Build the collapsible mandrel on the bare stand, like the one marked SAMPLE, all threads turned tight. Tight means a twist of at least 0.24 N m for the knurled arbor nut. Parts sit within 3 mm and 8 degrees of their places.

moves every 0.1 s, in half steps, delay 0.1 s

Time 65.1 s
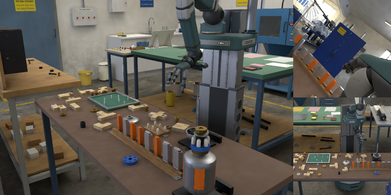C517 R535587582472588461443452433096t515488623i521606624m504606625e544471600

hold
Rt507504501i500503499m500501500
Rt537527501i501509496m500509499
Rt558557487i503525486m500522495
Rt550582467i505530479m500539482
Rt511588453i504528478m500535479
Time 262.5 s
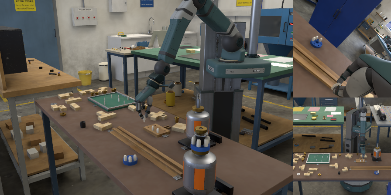C517 R494614549500600500416500446001t515535624i516557625m507545562e556487593

R483500392499486502500
R483502392499488502500
R485506394499488502500
R484512395499488502500
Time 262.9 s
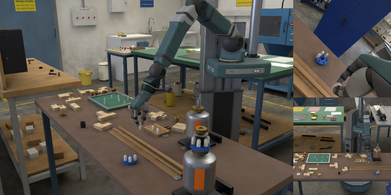C517 R490614526500600500422500437001t515535624i516557625m507545562e556495584

R483520400499490502500
R486530409499492502500
R490540431499494502500
R495546459499496502500
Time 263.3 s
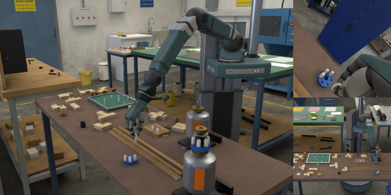C517 R486618505500600500427500431001t515535624i516557625m507545562e554510574

R497544483
R499534494
R501522498
R502514501
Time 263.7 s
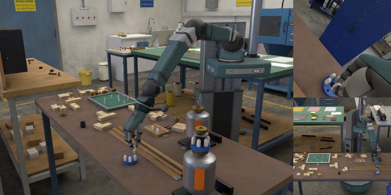C517 R485627500499600500429500430001t515535624i516557625m507545562e553520571

R502510501
hold
hold
hold
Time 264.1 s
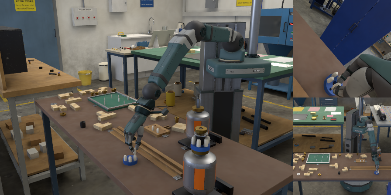C517 R485629500499600500429499430001t515535624i516557625m507545562e553522571

R500502500
R500508500
R500510500
R500508500
R500510500
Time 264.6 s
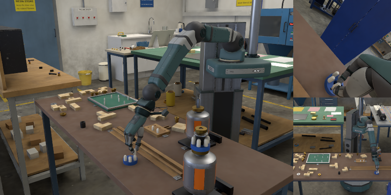C517 R485630500499600500429499430001t515535624i516557625m507545562e553523571

R500514500
R500514500
R500510500t503513496
hold
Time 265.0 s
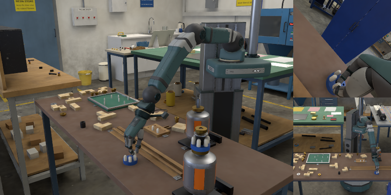C517 R485632500499600500429499430001t515535624i516557625m507545562e553525571

hold
hold
Rt501506498i501494498
Rt499500500i500499500
Rt500498500i500502500
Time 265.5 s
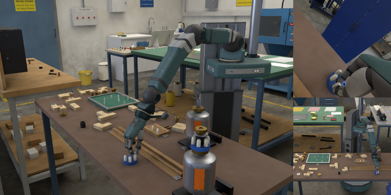C517 R485633500499600500429499430001t516535624i516557625m507545562e553525570

Rt500496500i500504500
hold
Rt500498500
Ri499502500m500499505
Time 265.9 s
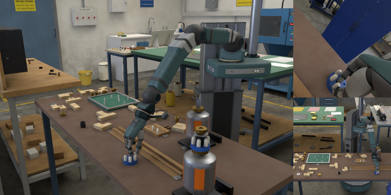C517 R485633500499600500429499430006t516532624i516560625m507545562e553525570

Rm500499504
R500492500m500499507
R500478500i500501500m500500504
R503462510
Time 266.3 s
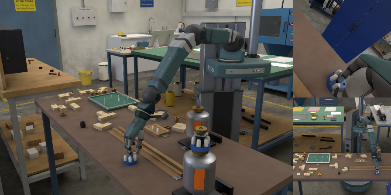C517 R485633500499600500429499430007t516531624i515563625m507544567e553525571

R507450522m500500502
R513448546500504500500m500500502
R521456577500508500500
R528468599500510500500m500500502
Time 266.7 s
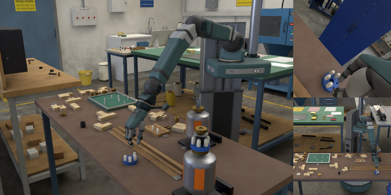C517 R487623505499600500428499431007t516531624i516563625m507544570e554513573

R529478607501510498500m499500502
R530486610501512498500m499500502
R530490610501512498500m500500502
R530494613501512498500
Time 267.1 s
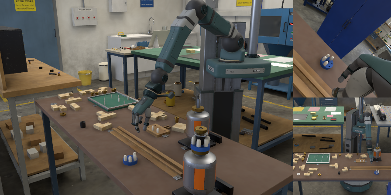C517 R493618526499600499423498437007t516531624i516563625m506543573e556496582

R529498611501514498500m500500501
R529506611501514498500
R529512611501516498500
R525520596501514498500
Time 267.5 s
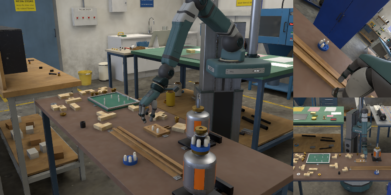C517 R500618549499600499417499445007t516531624i516563625m506543574e556487592

R518530574501512498500
R511534547
R505532523501504498500
R500526510
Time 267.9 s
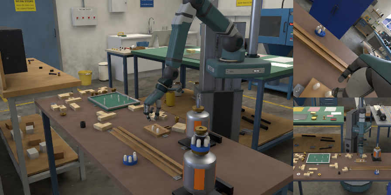C517 R505623565500600500412499452007t516531624i516563625m506543574e553487596

R498516503
R499510502
hold
hold
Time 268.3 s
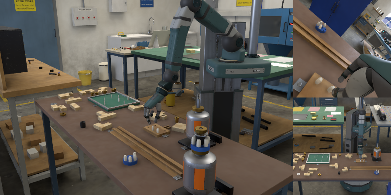C517 R505627566500600500412500453007t516531624i516563625m506543574e551490596

hold
R500512500t499497500i499502500
R500526497
R500528497
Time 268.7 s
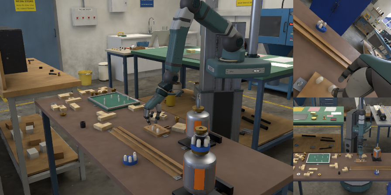C517 R505629567500600500412500453009t515529624i515564625m506543574e551491596

R500520500t500499500i500501500
R502514501
R500510500
hold
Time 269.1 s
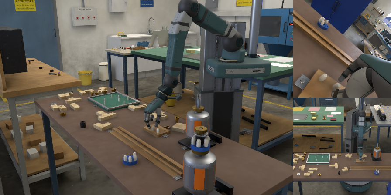C517 R505633566500600500412500453011t515528624i515565625m506544574e549495594

hold
hold
Rt500505500i500496500
hold
Rt500505500i500496500
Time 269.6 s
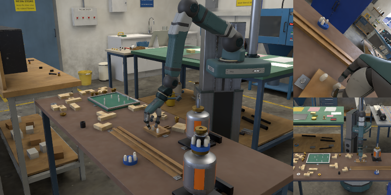C517 R505634566500600500412500453008t515530624i515564625m506543574e548496594

Rt500504500i500495500
Rt500504500
Rt500504500i501495500
Rt500501499i500498499
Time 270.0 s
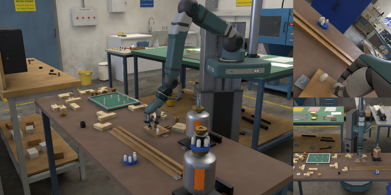C517 R505634566500600500412500453002t515534625i516559626m506543574e548496594

Rt500506498i501493498m500500499
Rt501511496i502489496m500500497
Rt501513496i502488496
Rt502513496m500500497
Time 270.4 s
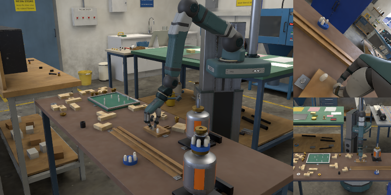C517 R505634566500600500412500453000t515535624i516557625m506544572e548496594

Rm500500497
Rm500500497
Rm500500497
hold
R500498500m500500497
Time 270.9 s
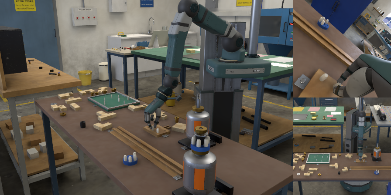C517 R505634566500600500412500453000t515536624i516557625m506544568e548496594

R500490500
R500478500
R497460490500498500500m500500497
R489448475500496500500
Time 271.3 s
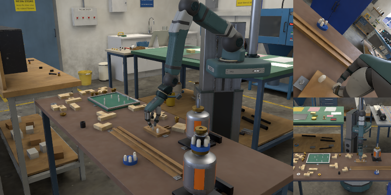C517 R504630566500600500412500453000t515536624i516557625m506544566e549494595

R477450447500492500500
R468458421500488500500
R463468404500486500500
R459476399500488500500
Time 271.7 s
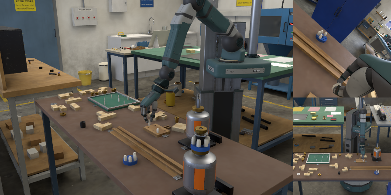C517 R499620553500600500415500447000t515536624i516557625m506544563e554489593

R458482397500488500500
R460486398499490502500
R461490396497490500500
R458492397500490500500
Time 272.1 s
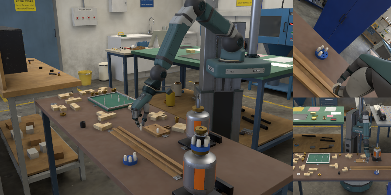C517 R490617532500600500420500440000t515536624i516557625m506544563e555494586

R458498397500492500500
R460504398497492500500
R462514402499492502500
R466522414499494502500
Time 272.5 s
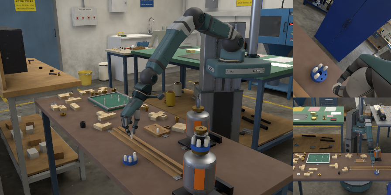C517 R481617510501600500424501435000t515536624i516557625m506544563e553507578

R476536441499496502500
R486544468
R495542487
R501532496
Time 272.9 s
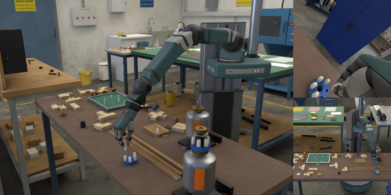C517 R476624499501600501426501433000t515536624i516557625m506544563e551525572

R501520498
R502514501
hold
Rt503512496m500501499
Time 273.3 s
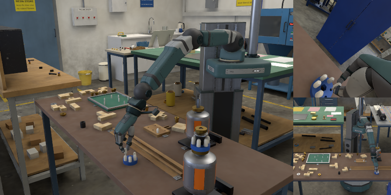C517 R476629499500600500426500433000t515536624i516557625m506544563e550530572

hold
hold
R500502500498500503500
R499506502497500505500
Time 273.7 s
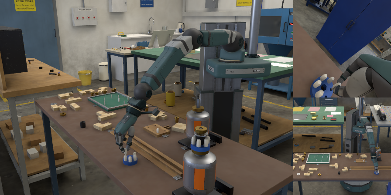C517 R476629499500600500426500433000t516536624i516557625m506545563e550530572

R500506503497500505500
R500506500
R500506500497500500500
R500508500497502500500
